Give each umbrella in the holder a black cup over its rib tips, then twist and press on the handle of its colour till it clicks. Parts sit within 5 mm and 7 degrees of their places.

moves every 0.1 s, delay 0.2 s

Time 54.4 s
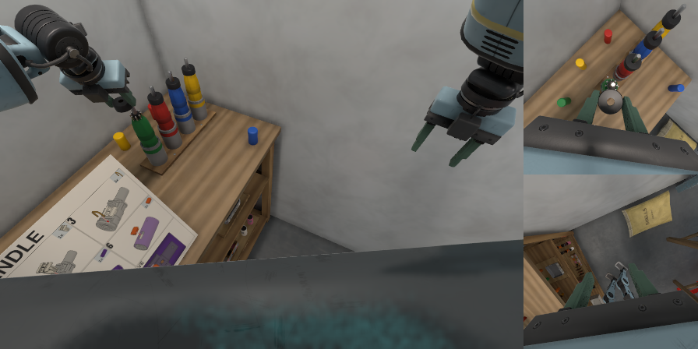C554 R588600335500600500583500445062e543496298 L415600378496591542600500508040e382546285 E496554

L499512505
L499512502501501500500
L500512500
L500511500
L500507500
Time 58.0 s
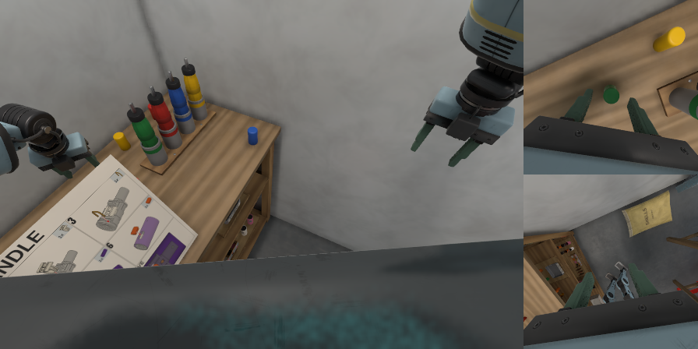C554 R588601336500600500583500445062e543496298 L375644357490598518588500547062e375562275 E496554

hold
hold
L501509501500499500500
L503518502
L503527501500499500500
L501530501
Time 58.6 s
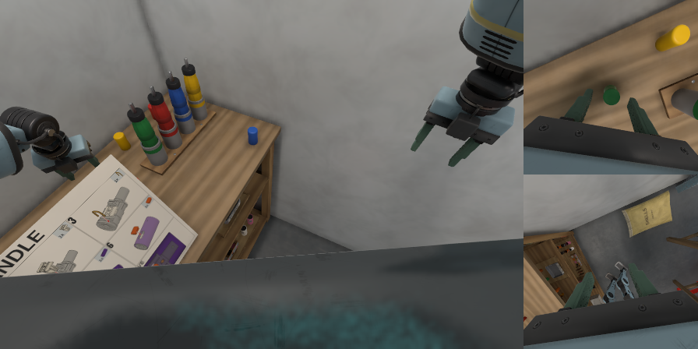C554 R588601336500600500583500445062e543496298 L375646357490598518588500548062e376564276 E496554

L500525500
L500516500
L500507500
hold
hold
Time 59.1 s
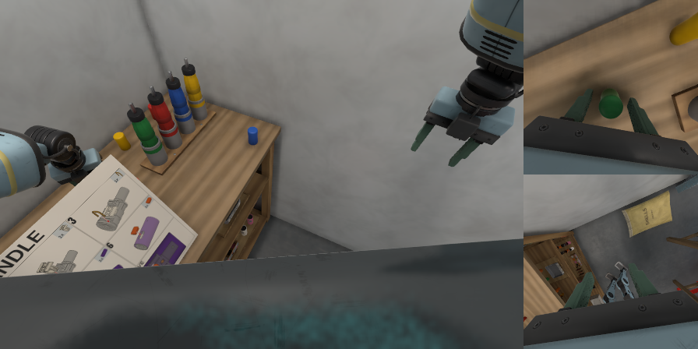C554 R588601336500600500583500445062e543496298 L376659357490598518587500549062e381571278 E496554

L500500500500500500460
L500500500500500500460
L500500500500500500460
L500500500500500500460
hold
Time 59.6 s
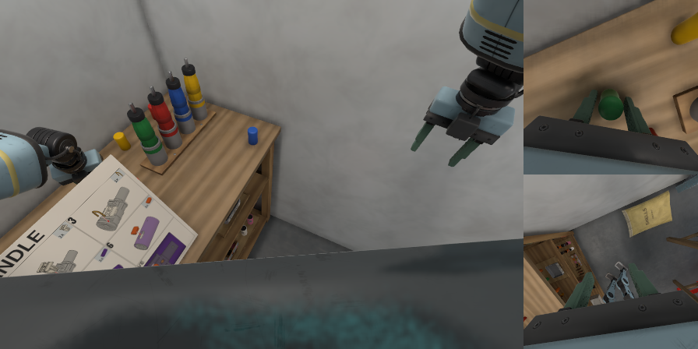C554 R588601336500600500583500445062e543496298 L376660357490598518587500549040e381571278 E496554

hold
L500495500
L501487500
L505475503500503500500
L512464506500506500500
L519457509500509500500
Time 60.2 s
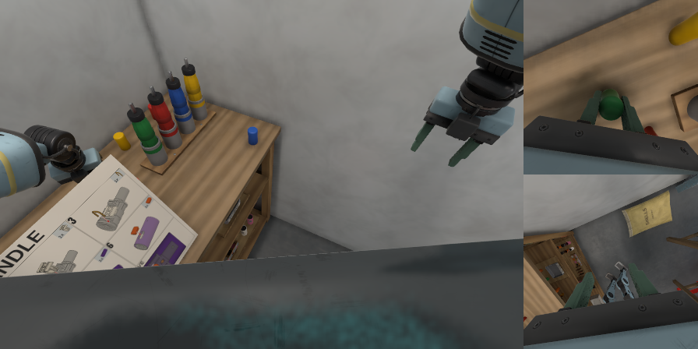C554 R588601336500600500583500445062e543496298 L376657357490598518587500549034e380570278 E496554

L525455512500512500500
L529456514500514500500
L530456515499514500500e504479510
L530456515499514500500e507479512
L530456515500514500500
